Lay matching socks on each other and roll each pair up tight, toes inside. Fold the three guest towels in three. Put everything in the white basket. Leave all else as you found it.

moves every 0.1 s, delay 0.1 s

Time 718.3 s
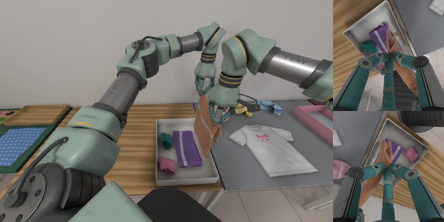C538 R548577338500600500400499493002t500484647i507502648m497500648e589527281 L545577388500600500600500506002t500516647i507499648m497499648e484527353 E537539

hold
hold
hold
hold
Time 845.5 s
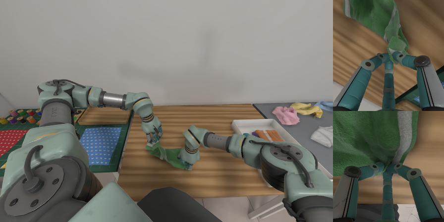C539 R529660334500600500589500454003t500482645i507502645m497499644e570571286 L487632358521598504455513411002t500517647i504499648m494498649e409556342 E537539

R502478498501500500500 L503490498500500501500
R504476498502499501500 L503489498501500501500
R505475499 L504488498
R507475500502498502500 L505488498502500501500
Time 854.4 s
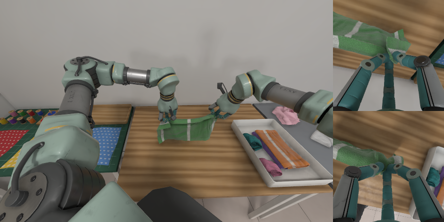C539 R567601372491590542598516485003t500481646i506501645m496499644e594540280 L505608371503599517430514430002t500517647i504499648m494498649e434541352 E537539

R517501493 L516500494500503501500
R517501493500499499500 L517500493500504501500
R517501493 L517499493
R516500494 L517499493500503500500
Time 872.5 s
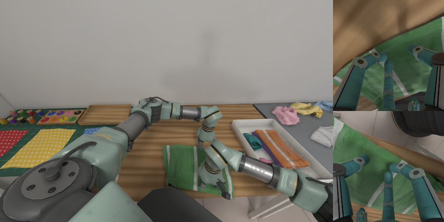C539 R546652310500600500401500515032t500452647i510506647m490506647e602586269 L554652360500600500599500485033t500549647i510494647m490494647e485579351 E537539

R499511497 L499511499
R499511497500501500500 L499511499500501500500
R500511498 L499511499
R500511498500501500500 L500510498
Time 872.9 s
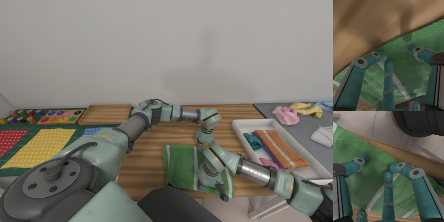C539 R546656310500600500401500516032t500452647i510506647m490506647e602588268 L554656360500600500599500485033t500549647i510494647m490494647e485581351 E537539

R500510498 L500509498
R500508498 L500507498
R500505499 L500505499
R500503499 L500503499
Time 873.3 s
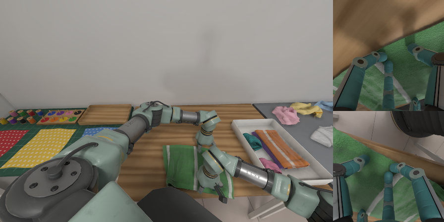C539 R546659310500600499401500517032t500452647i510506647m490506647e601591268 L554659360500600500599500484033t500549647i510494647m490494647e486583350 E537539

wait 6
R500500500
hold
hold
hold
hold
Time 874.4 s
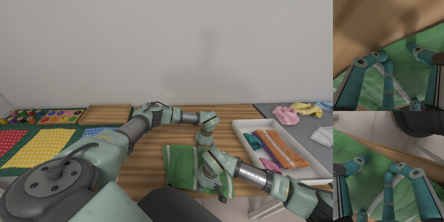C539 R546660310500600499401500517031t500452647i510506647m490506646e601591268 L554660360500600500599500484033t500549647i510494647m490494647e486584350 E537539

R500500499 L499500499
R500501499 L499501499
hold
hold
R500501499 L500501499
hold
L500501498
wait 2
Rt500504500i496498500m503498500 Lt500496500i497502500m504502500
R500502499t500505500m504498500 Lt500495500i496503500
Ri496498500 L499502499m504503500
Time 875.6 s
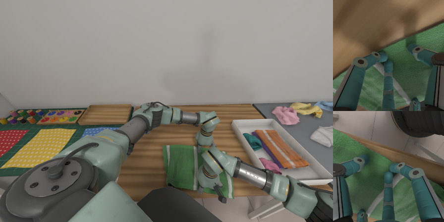C539 R546660310500600500401500517029t500453647i509505647m491505646e601591268 L554660360500600500599500484030t500548647i509495646m491495647e486584350 E537539

Rt500505500i495498500m504498500 Lt500495500i496503500m505503500
R501501499t500505500i498500500m505498500 L500502499t500495500i495503500
Rt500505500i499500499m505498500 Lt500495500m502500499
R501502499t500505500m507497499 L500502499t500495500
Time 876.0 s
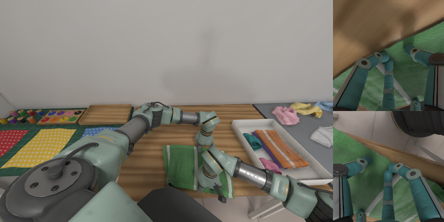C539 R543660308500600500402500519023t500458647i508503648m493503648e596592265 L552660358500600500598500482023t500542647i507497648m493497648e484585349 E537539

Rt500505500m502500499 Lt500495500i498500499
Rt500505500 Lt500495500
Rt500505500 L499501498t500495500
Rt500505500 Lt500495500
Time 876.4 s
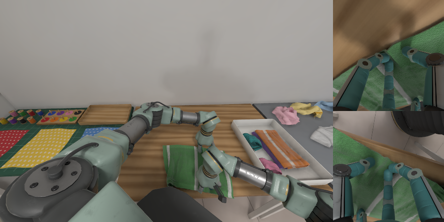C539 R546660311500600500401500517019t500463647i508504647m495502647e601591268 L554660360500600500599500484020t500537647i506497647m491496647e486584350 E537539

Rt500506500 Lt500494500m502500499
Rt500506500 L500502498t500494500
Rt500506500 Lt500494500
Rt500506500 Lt500494500
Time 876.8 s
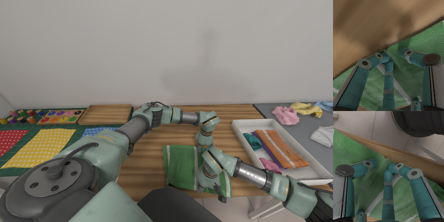C539 R546660311500600500401500517015t500469647i508504647m494503647e601591268 L554660360500600500599500484015t500531647i506497647m492496647e486584350 E537539

Rt500506500 Lt500494500
R500501498500500500500t500506500 Lt500494500
Rt500506500 Lt500494500
Rt500506500 Lt500494500
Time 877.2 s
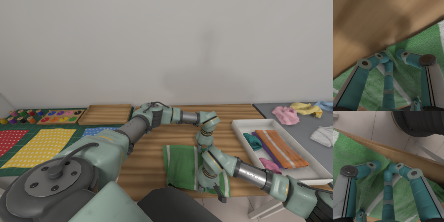C539 R546660311500600500401500517011t500476647i508504647m494503647e601591268 L554660360500600500599500484011t500525647i505496647m492496647e486584350 E537539

R500502498t500506500 Lt500493499
Rt500506499 Lt500493499
R500502498t500503499m502499499 Lt500493499
R500501498t500508496i491495495m510494494 Lt500496498i495504497m504502498
Rt500514493i483490489m518489488 Lt500489495i487509492m512507493
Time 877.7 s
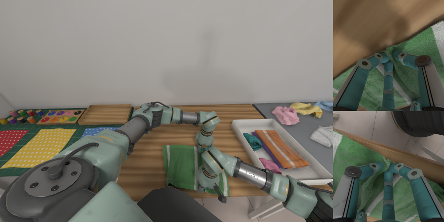C539 R546660311500600500401500517008t500480647i508504647m495503647e601591268 L554660360500600500599500484008t500520648i505496647m492496647e486584350 E537539

Rt500518491i478488484m522487483 Lt500483491i479513485m520512486
R500501498i479489485 Lt500481491i478514483m522513484
R500502498
hold
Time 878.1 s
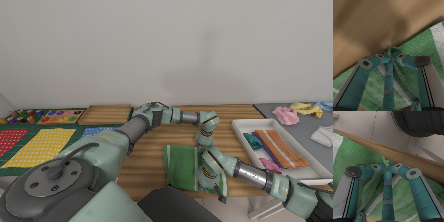C539 R546660310500600500401500517003t500483646i506502646m496500646e601591268 L554660360500600500599500484003t500516646i504498646m493497646e486584350 E537539

L499502498
R500501499
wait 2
R500498499 L499498498
R500494499 L499494498
R500488499 L499488498500500501500
R500482499 L499483498
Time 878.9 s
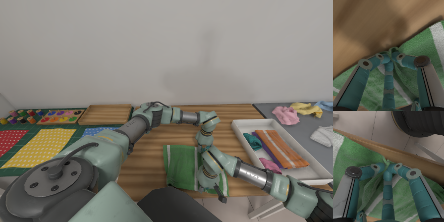C539 R546659310500600500401500517002t500483645i507502646m496500646e601591268 L554659360500600500599500484002t500515646i504498646m493498646e486584350 E537539

R500477499500499500500 L500477499
R500474499 L500474499
R500472499500498500500 L500473499
R500472500 L499472500500499500500
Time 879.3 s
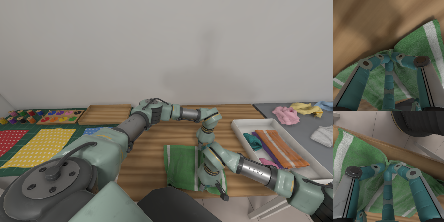C539 R546653310500600500401500516002t500483645i506502646m496500646e602587269 L554653360500600500599500484002t500515646i504498646m493498646e485580351 E537539

R501472501500498500500 L499472501500498500500
R501472502 L498472502
R501472503500498500500 L498472503500498500500
R501472503 L498472503
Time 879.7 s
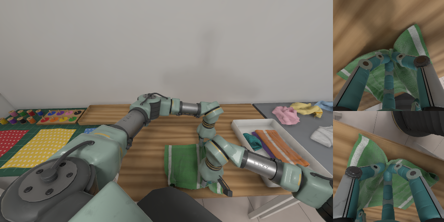C539 R546645311500600500401500514002t500483645i506502646m496500646e603582270 L553645361500600500599500486002t500515646i504498646m494498646e484575353 E537539

R502472503500498500500 L498472504500498501500
R502473503 L498472504
R502473504500498500500 L498472505500498501500
R502473504 L498472505500498500500
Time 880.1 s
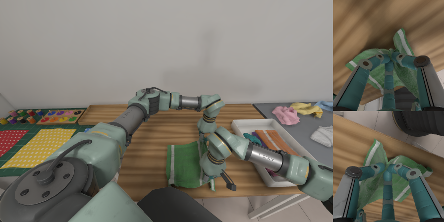C539 R547636312500600500401500512002t500483645i506502646m496500646e604576272 L553637362499600500599501488002t500515646i504498646m494498646e484570354 E537539

R502472504500498500500 L498472505
R502472504500498500500 L498472505500498500500
R502473504500498500500 L499472504500498500500
R502473505500498500500 L499472505500498500500
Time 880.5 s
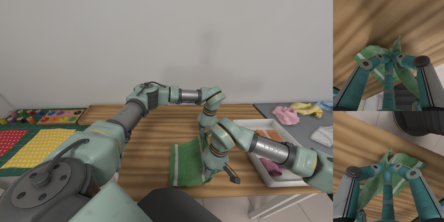C539 R547628314500600499401500510002t500483645i506502646m496500646e604570273 L552629364499600500599501490002t500515646i504498646m494498646e483565355 E537539

R503473505500498500500 L500473505500498500500
R503473505500498500500 L499473506500498500500
R504473506500498500500 L499473506500498500500
R504473506500498500500 L499473506500498500500
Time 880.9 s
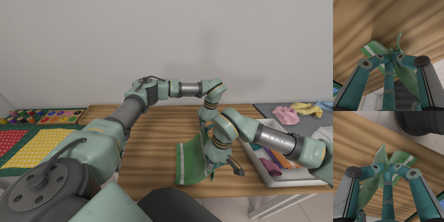C539 R548620316500600499400500508002t500483645i506502646m496500646e604564274 L552621366499600500600501492002t500515646i504498646m494498646e483560355 E537539

R504473507501498500500 L500473506501498500500
R503473506501498500500 L500473507501498500500
R503473506500497500500 L500473506500498500500
R504473506 L499472507500497500500
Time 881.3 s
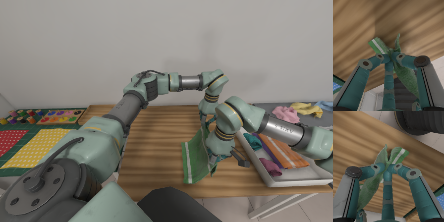C539 R549613318500600500400500506002t500483645i506502646m496500646e604558275 L552613369500600500600500494002t500515646i504498646m494498646e483554355 E537539

R504473507500498500500 L499473506e507488499
R503473507500498500500 L499472506
R503473506501498500500 L500473506500498500500
R503474505500498500500 L500473506
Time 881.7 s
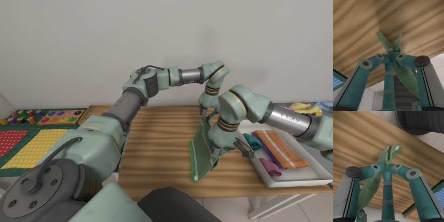C539 R550605321500600500400500504002t500483645i506502646m496500646e603552275 L551605371500600500600500496002t500515646i504498646m494498646e483551355 E537539

R503474505500498500500 L500473505500498500500
R503473505500498500500 L500472505501498500500
R503473505 L500473505
R503473505501498500500 L500473505500498501500
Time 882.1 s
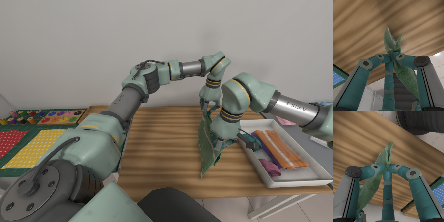C539 R547600321500600500400500502002t500483645i506502645m496500646e598548274 L548600372500600500600500498002t500515646i504498646m494498646e480548353 E537539

R503473505 L500473505500498500500
R503472505500498500500 L500472505500498500500
R503472505 L500472505
R503472505 L500472505
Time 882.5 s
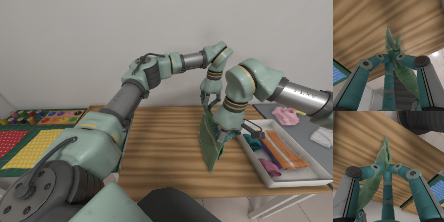C539 R548592323500600500400500500002t500483645i506502645m496500646e597542273 L548592374500600500600500500002t500515646i504498646m494498646e481542352 E537539

R503473505500498500500 L500473504500498500500
R503473505e493486499 L500473504
R503475504 L500474504
R503476503 L500476503500499500500
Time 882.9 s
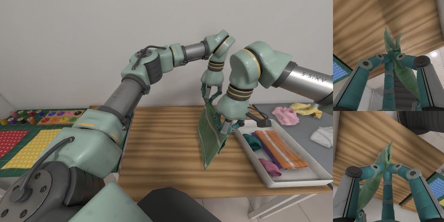C539 R549583325500600500400500498002t500483645i506502645m496500646e595535273 L548584376500600500600500502002t500515646i504498646m494498646e483536351 E537539

R502479502500499500500 L501479503
R502483502 L500483501501499501500
R501489500 L500488500
hold
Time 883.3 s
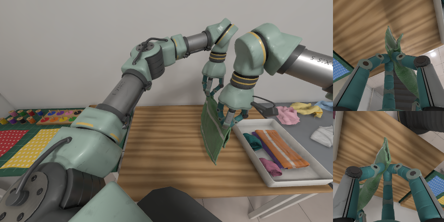C539 R553575329500600500400500497002t500483645i506502645m496500646e597529275 L552575379500600500600500503002t500515646i504498646m494498646e488530350 E537539

hold
L500498498500500500500
hold
hold
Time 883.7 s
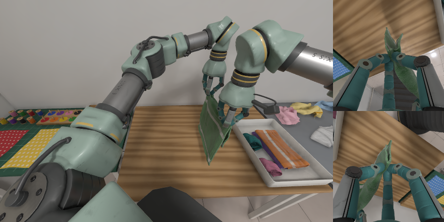C539 R554574329500600499400500497002t500483645i506502645m496500646e597528275 L552574379499600500600501503002t500515646i504498646m494498646e489529350 E537539

hold
R500499498
hold
hold
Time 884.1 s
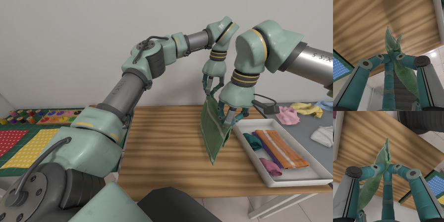C539 R554574329500600499400500497002t500483645i506502645m496500646e597528275 L552574379499600500600501503002t500515646i504498646m494498646e489529350 E537539

hold
hold
hold
hold
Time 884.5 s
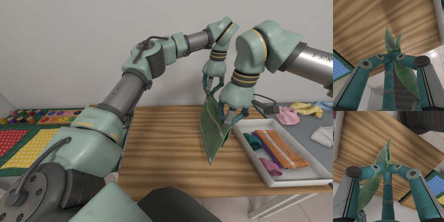C539 R554574329500600499400500497002t500483645i506502645m496500646e597528275 L552574379499600500600501503002t500515646i504498646m494498646e489529350 E537539

hold
hold
hold
hold
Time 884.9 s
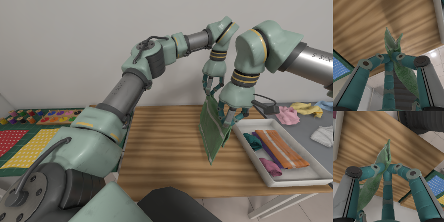C539 R554574329500600499400500497002t500483645i506502645m496500646e597528275 L552574379499600500600501503002t500515646i504498646m494498646e489529350 E537539

hold
hold
B501499500
B503496500
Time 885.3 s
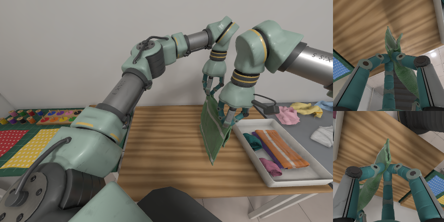C539 R554574329500600499400500497002t500483645i506502645m496500646e597528275 L552574379499600500600501503002t500515646i504498646m494498646e489529350 E537539

B508490500
B513483500
B519475499
B523469499
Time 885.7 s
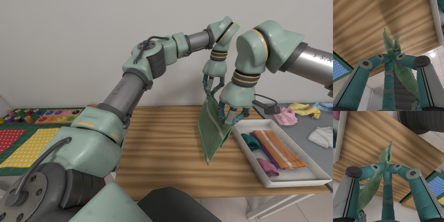C540 R550579324501600499400501498002t500483645i506502645m496500646e592533270 L549579375500600500600500502002t500515646i504498646m494498646e486534346 E537539

B528463499
B532458499
B536452499
B539448499
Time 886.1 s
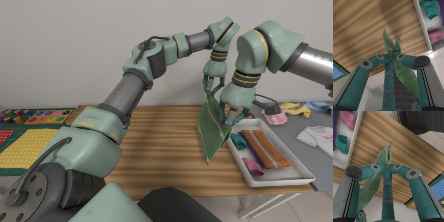C539 R550576325500600499400500498002t500483645i506502645m496500646e590530270 L548576375499600500600501502002t500515646i504498646m494498646e483531346 E537539

B542445499
B544443499
B546440499
R500499498 B546439499
